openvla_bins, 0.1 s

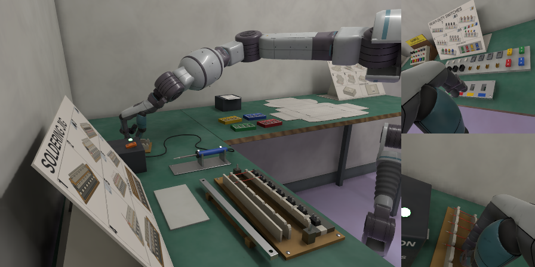R -260 29 1004, -15 94 30, -99 -17 3, 0, tips 21 47 153, 25 66 155, 8 54 91. L 447 16 354, 3 95 32, 52 -29 80, 119, tips 22 14 152, 30 -130 154, 6 -130 154. Camera 1174, -3 -95 -32

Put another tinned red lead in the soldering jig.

128 125 127 128 128 128 1 128 128 128 128 128 128 128 128 128 128 128 128 128 128 128 255 128 128 128 128 128 128 128 128 128
